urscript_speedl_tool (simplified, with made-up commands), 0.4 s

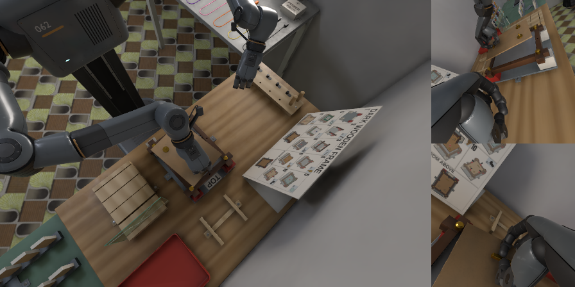R -28 692 172, -4 100 -2, 61 1 -79, 0, tips 17 36 107, 24 53 109, 6 45 64, -14 43 57. L 118 659 480, -1 100 1, 28 0 96, 0, tips 15 -42 106, 24 -51 108, 6 -44 69, -13 -41 62. Base. Camera 805, 4 94 34, 100 -4 0

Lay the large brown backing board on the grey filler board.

right: speedl(in_tool([0.005, 0.000, 0.046, 0.01, 0.01, 0.22]), a=5)
right: rq_move(255)
right: set_thumb([0.000, 0.000, 0.000])
right: set_index([0.000, 0.000, 0.000])
right: set_middle([0.000, 0.000, 0.000])
right: set_ring([0.000, 0.000, 0.000])
left: speedl(in_tool([0.000, 0.000, 0.000, 0.00, 0.00, 0.00]), a=5)
left: rq_move(255)
left: set_thumb([0.000, 0.000, 0.000])
left: set_index([0.000, 0.000, 0.000])
left: set_middle([0.000, 0.000, 0.000])
left: set_ring([0.000, 0.000, 0.000])
set_base([0.000, 0.000, 0.000])
